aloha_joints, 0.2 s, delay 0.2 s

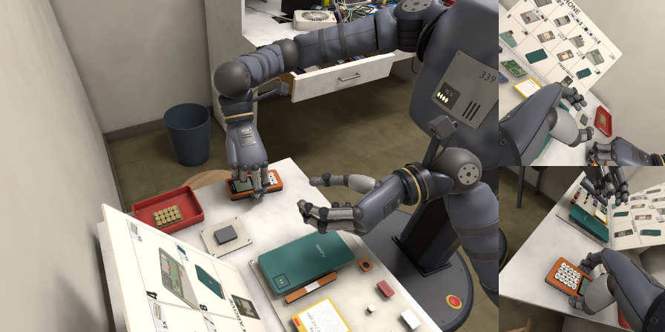R joints 66 31 -59 87 91 -77 -39, 549 -70 821, 0 -1 -100, 5 100 -1, 49, tips 15 14 124, 24 79 125, 6 78 125, -10 43 56, -22 41 51. L joints 21 26 -32 141 -6 -79 123, 513 92 936, 67 -70 -25, -70 -70 10, 39, tips 15 -20 124, 24 -74 125, 7 -74 125, -10 -41 66, -22 -39 59. Torso joints 547. Base. Camera 732 374 1328, -26 -67 -69, -93 35 1
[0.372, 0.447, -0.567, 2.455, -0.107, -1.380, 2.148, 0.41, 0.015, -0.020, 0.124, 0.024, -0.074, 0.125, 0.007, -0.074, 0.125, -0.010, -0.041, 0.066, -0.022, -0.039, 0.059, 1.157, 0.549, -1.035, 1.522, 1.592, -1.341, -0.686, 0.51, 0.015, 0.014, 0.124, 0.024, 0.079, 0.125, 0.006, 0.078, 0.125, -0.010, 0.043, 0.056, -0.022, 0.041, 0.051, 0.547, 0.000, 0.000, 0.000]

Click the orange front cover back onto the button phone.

[0.372, 0.447, -0.567, 2.454, -0.107, -1.380, 2.148, 0.41, 0.015, -0.020, 0.124, 0.023, -0.074, 0.125, 0.007, -0.073, 0.125, -0.010, -0.041, 0.066, -0.021, -0.039, 0.059, 1.163, 0.548, -1.033, 1.525, 1.593, -1.347, -0.680, 0.67, 0.015, 0.004, 0.124, 0.024, 0.088, 0.125, 0.006, 0.088, 0.125, -0.010, 0.042, 0.058, -0.022, 0.040, 0.052, 0.547, 0.000, 0.000, 0.000]
